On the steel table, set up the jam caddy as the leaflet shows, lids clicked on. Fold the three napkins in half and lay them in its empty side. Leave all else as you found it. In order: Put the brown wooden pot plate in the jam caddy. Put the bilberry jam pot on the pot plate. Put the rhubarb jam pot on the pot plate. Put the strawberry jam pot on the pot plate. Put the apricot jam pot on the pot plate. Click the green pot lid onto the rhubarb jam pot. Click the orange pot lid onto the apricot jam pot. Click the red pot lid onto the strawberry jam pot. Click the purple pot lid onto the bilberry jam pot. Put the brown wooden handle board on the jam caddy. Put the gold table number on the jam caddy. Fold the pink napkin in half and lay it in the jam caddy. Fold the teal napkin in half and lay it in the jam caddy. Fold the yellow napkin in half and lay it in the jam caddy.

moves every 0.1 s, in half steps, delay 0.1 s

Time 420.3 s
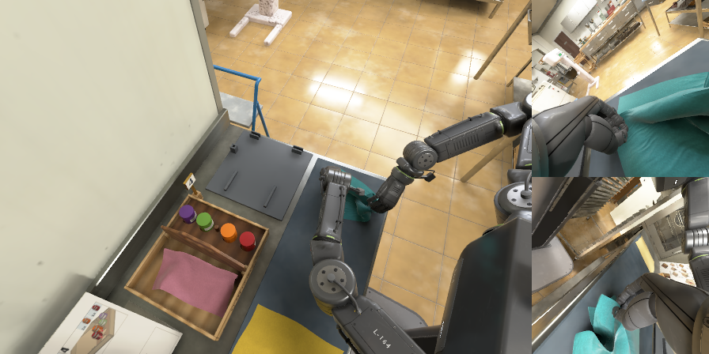C558 R582701345472595513458500409000t514539601i517550605m503546604r489543602l477545592e667627370 L551710370500600499482499402000t513459600i517453603m503452603r490452602l477451592e530654275

hold
Lt500504502i500498501m500500501r500501500l500501500
Lt501493498i500502500m500501500r500505500l500505500
Lt503480492i500508497m500504499
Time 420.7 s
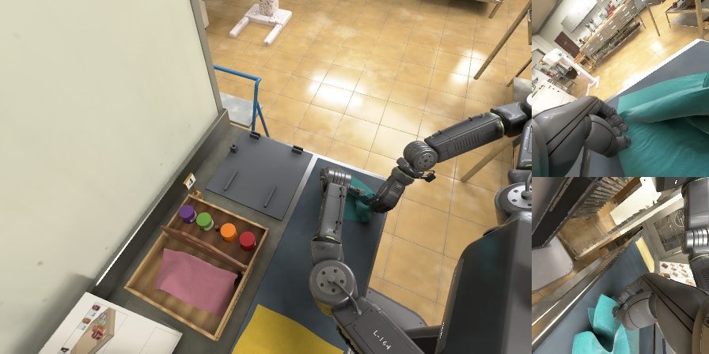C558 R582701345472595514458501409000t514539601i517550605m503546604r489543602l477545592e667627370 L551710369500600499482499402006t512470604i517452604m503451605r490450602l476448592e530654275

Lt505468482i499515493m500508496r500504500l501504500
Lt503476486
Lt503484491i499513495m501504498
Lt501510505i502498501m501497502r500499500l500499500
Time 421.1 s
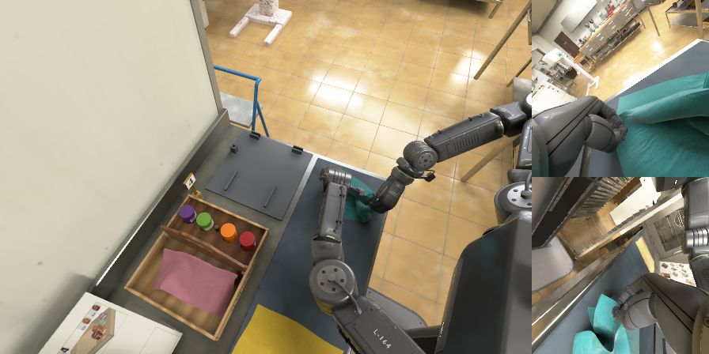C558 R582701345472595513458500409000t514539601i517550605m503546604r489543602l477545592e667627370 L551710369500600499482499402000t512456599i516453604m503455603r490454602l477453592e530654275

R499500498 Lt501514505m500496502r500496500l500496500
Li502498501
hold
Lt500503501i501498502m500499501
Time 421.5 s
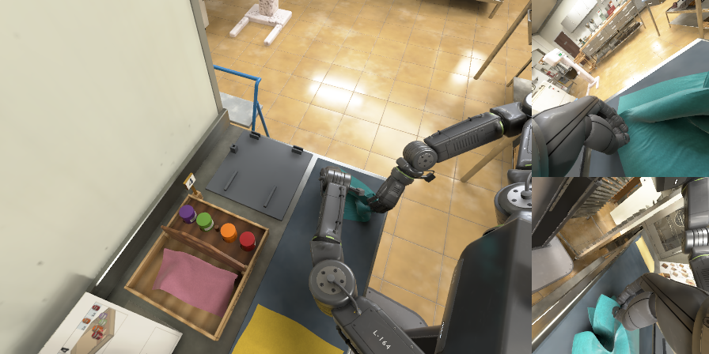C558 R581701345472595514458501409000t514539601i517550605m503546604r489543602l477545592e667627370 L550710369500600499482499402003t513468603i518453604m503452604r490451602l477450592e530654275

Li501497502m500499501
Lt500502501m500499501
L502502494i501495501m500498501r500499500l500499500
L502498494i501494501m500497501
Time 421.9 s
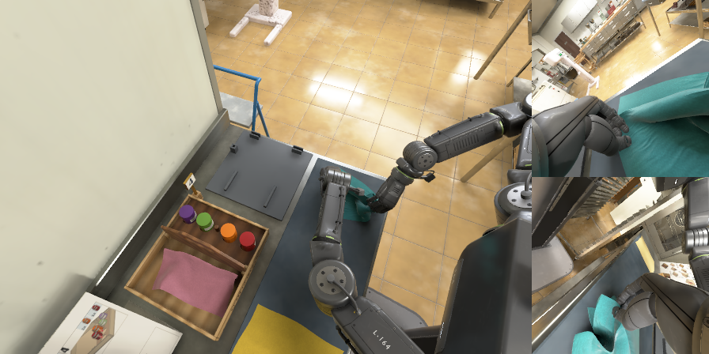C558 R581701345472595514458501409000t514539601i517550605m503546604r489543602l477545592e667627370 L550710369500600499482499402005t513470604i518453605m503451605r489451602l477449592e530654275

L502492492t500504500i500492501m500495501r500497500l500497500
L500484492i500492501m500495501
L498476491t500505500i500493500m500495500r500496500l500496500
L499472489500502500500t500503500i500499499m500498499
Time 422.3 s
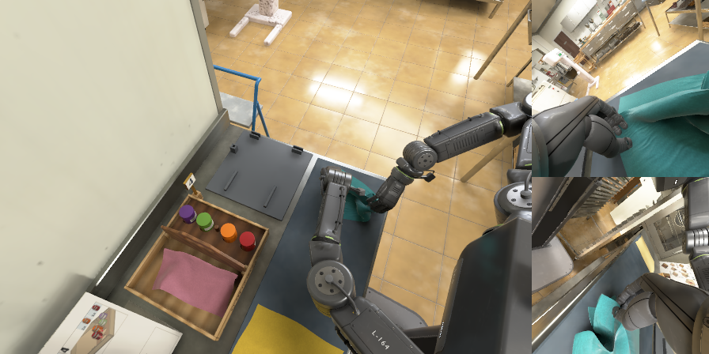C558 R582701345472595513458500409000t514539601i517550605m503546604r489543602l477545592e667627370 L550708369500600499482499402016t513474604i518444606m503446606r489447602l477446592e528653274

L499472489500508500500t500504500i499499499m500497499r500496500l500495500
L500476492500518500500r500497500
L498480493500526500500t500505500i500497500m500496500r500495500l500495500
L498480493500528500500i500497500
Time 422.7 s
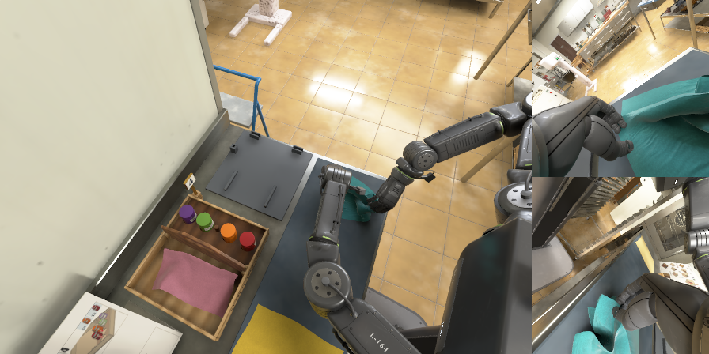C558 R582701345472595514458501409000t514539601i517550605m503546604r489543602l477545592e667627370 L550704368500600499474499403022t513478604i517443605m503443605r489443602l477441592e527651273

L498480493500530500500t500505500i500496500m500496500r500495500l500496500
L500480494500530500500i500497500m500497500
L500482494500528500500t500504500i500496500m500496500r500496500l500496500
L500484494501524498500
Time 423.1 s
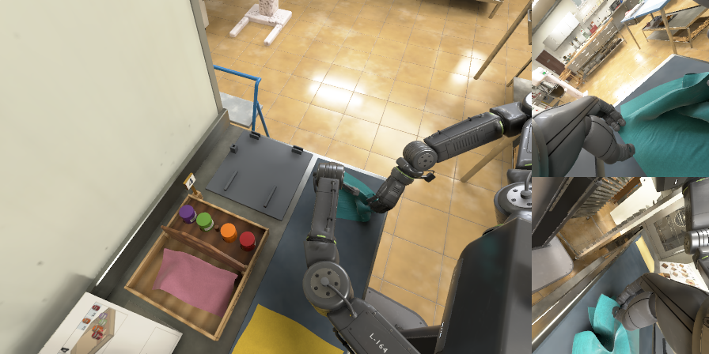C558 R582701345472595514458501409000t514539601i517550605m503546604r489543602l477545592e667627370 L550701367500600499457499410031t512482604i518439605m503439605r489438602l477437592e527651274

L500488494501520498500t500503500m500498500r500498500
L502490494500514500500i500499500m500499500
L501494496500510500500t500501500
hold
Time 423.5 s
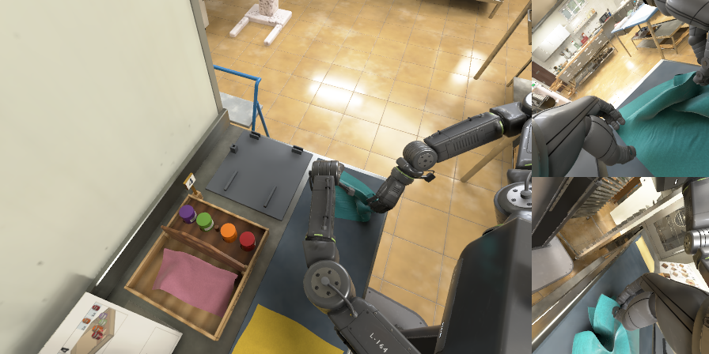C558 R582701345472595514458501409000t514539601i517550605m503546604r489543602l477545592e667627370 L549699367500600499449499414036t512485604i518437605m503437605r489436602l477435592e528651274

L501496496
hold
hold
hold
L501502496502496501500
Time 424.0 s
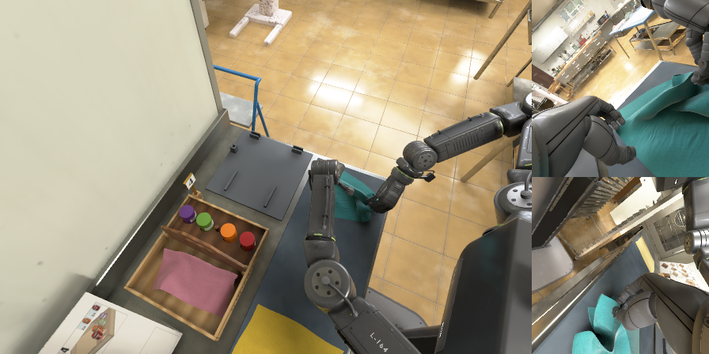C558 R582701345472595514458501409000t514539601i517550605m503546604r489543602l477545592e667627370 L549699366500600499448499415036t512485604i518437605m503437605r489436602l477435592e528651274

L503504497502490501500t500499500
L506506495502482499500
L507508496502478499500r500501500l500501500
L508510494502474499500i500501500m500501500
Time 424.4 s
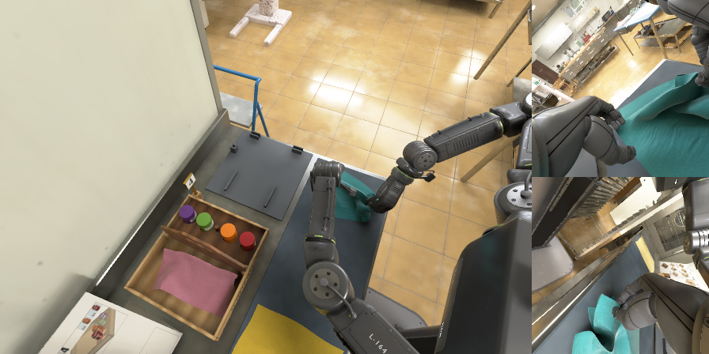C558 R582701345472595513458501409000t514539601i517550605m503546604r489543602l477545592e667627370 L550700366501600500455500411035t512484604i518437605m503437605r489436602l477435592e527651273

L508512494502472499500i500501500m501500500e489500488
L508514494502470499500t501493499i500504499m500502499r500501500e490498491
L507512496505470497500t500499500i500501500m500501500
L507514498505472497500t501493499i500504500m500502500
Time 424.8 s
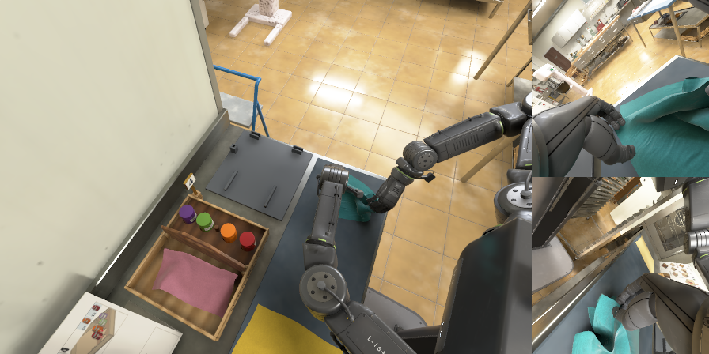C558 R582701345472595513458501409000t514539601i517550605m503546604r489543602l477545592e667627370 L551702366501600502471502404029t513481604i518439605m503438605r489437602l477436592e525652271

L507514498502476499500t500502501i500499501m500500501
L506514502i500499500
L505514506500492500500
L502516507t500502500
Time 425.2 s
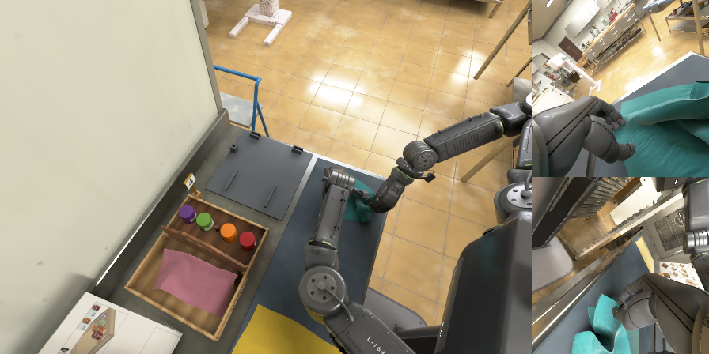C558 R582701345472595514458501409000t514539601i517550605m503546604r489543602l477545592e667627370 L552705367502600503482503402031t513482605i518439605m503438606r489438602l477436592e525653271

L502516507
L502516507
L504514507
L502514507
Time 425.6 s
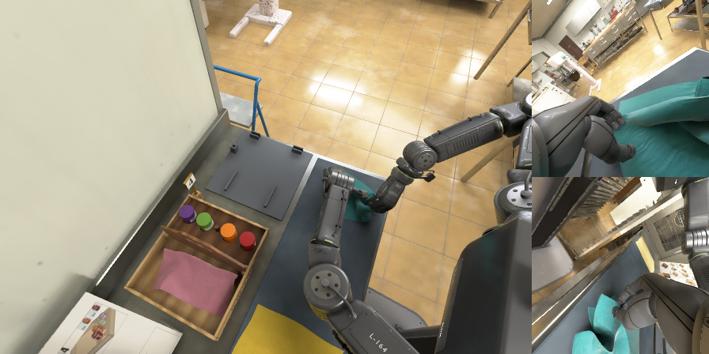C558 R582701345472595514458501409000t514539601i517550605m503546604r489543602l477545592e667627370 L552708369502600503482503402032t513483605i518438605m503438606r489438602l477436592e528654273

L503512505
L501508502
L500506500
Lt500499500
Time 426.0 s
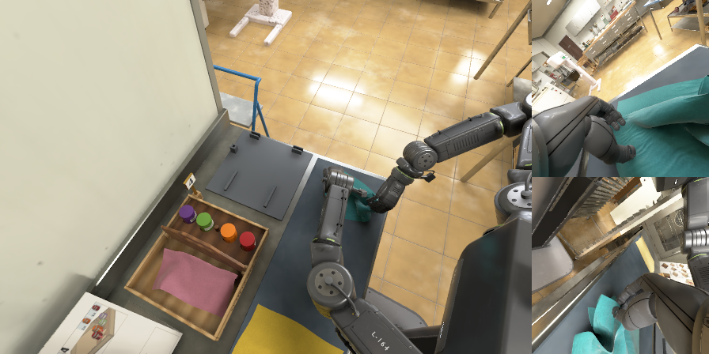C558 R582701345472595514458501409000t514539601i517550605m503546604r489543602l477545592e667627370 L553709369502600503482503402033t512484605i518439605m503438606r489438602l477436592e530655274

hold
Lt500498500
hold
Lm500500499
hold
L500506500t501493499i500502500m500502499r500504500l500504500
L500506500502500499500t502479495i500509498m500506499r500506500l500507499
Lt503467488i499516496m500509498
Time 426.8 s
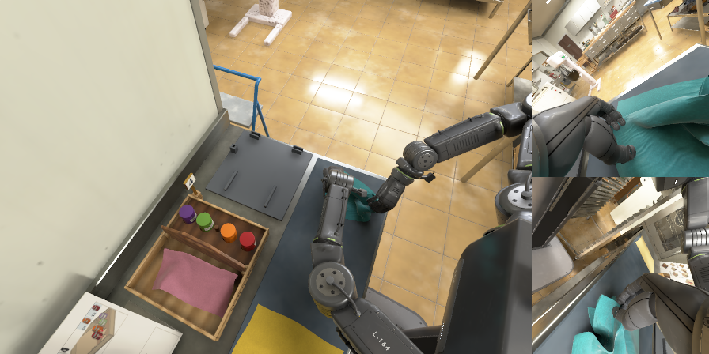C558 R582701345472595514458501409000t514539601i517550605m503546604r489543602l477545592e667627370 L553709370502600502482503402032t512484605i518440605m503439604r489439602l477438592e530655274

Lt504463485i499517495m500509498r500504500
L502502501t503477489i500513496m500509498r500505500l500504500
L501500498502500501500t498522508i501490503m500496503r500498500l500497500
L501500498i501489503m500492503
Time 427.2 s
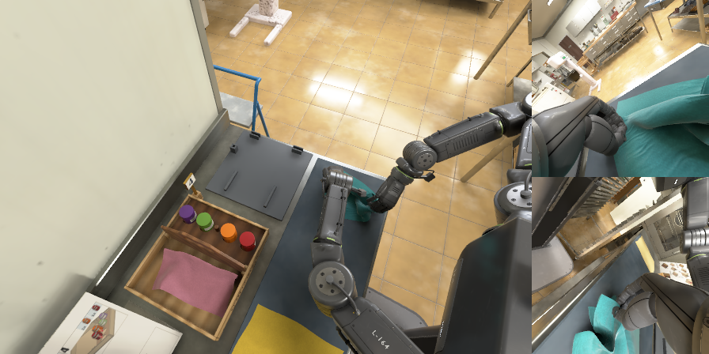C558 R582701345472595513458500409000t514539601i517550605m503546604r489543602l477545592e667627370 L553710370502600503482504402000t514456596i517451602m503449603r489445602l477444591e530655274

L501500498502500501500i500487503m500490503
Li500489503m500491503
Lt500510502i500492502m500493502
Lt500510502i500493501
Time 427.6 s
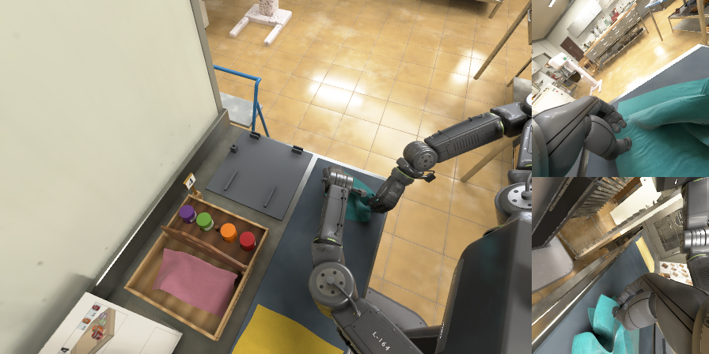C558 R582701345472595514458501409000t514539601i517550605m503546604r489543602l477545592e667627370 L553710371502600504482505402018t513474603i518443605m504443605r489442602l477440591e530655274

L501500498t500510502
L501500498t500510501
Lt500511501
Li500499500
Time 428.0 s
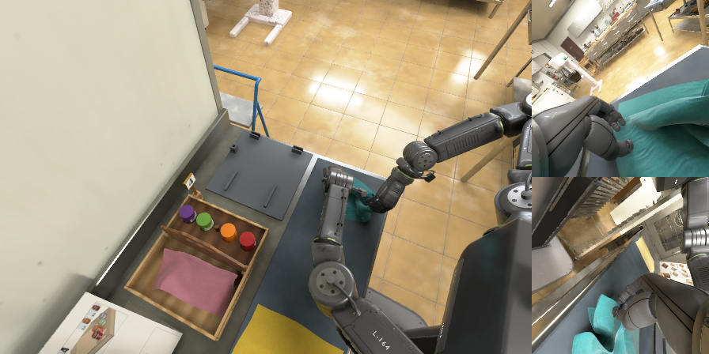C558 R582701345472595513458500409000t514539601i517550605m503546604r489543602l477545592e667627370 L553709371502600504482505402027t513478604i518437606m504440606r489442602l477440591e530655274

Li500501500m499498501
Li500503500
Lt499506501i500505499m500499500
L499498496t499505501m500500501
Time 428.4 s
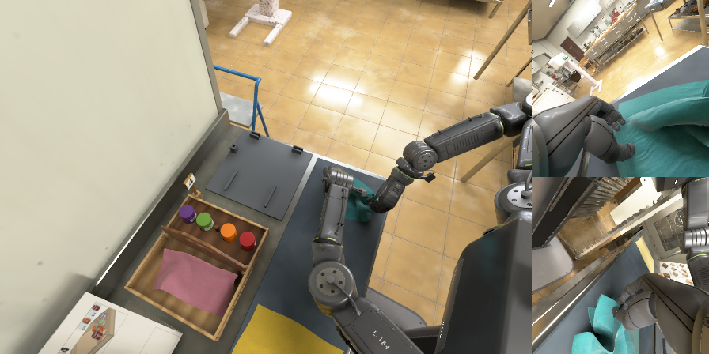C558 R582701345472595514458501409000t514539601i517550605m503546604r489543602l477545592e667627370 L553709371502600504482505402031t513482604i518438606m503439606r489442602l477440591e530655274

L499496496t499504501m500501500
L500492494t500503501
L502490494499500502500t500501500m500501499
L502486494t500498500m500502499
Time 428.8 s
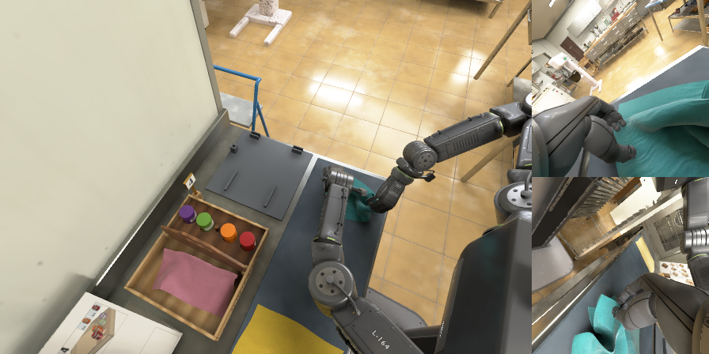C558 R581701345472595513458501409000t514539601i517550605m503546604r489543602l477545592e667627370 L553709371502600504482504402032t512485605i518441605m503440606r489442602l477440591e530655274

L502484494498500501500t500499499i500496500m500498499r500496500l500496500
L504484495t500499499
L504486495t500501499i500496500m500496500r500495500l500495500
L506488493t500503500i500496500m500496500r500496500l500496500
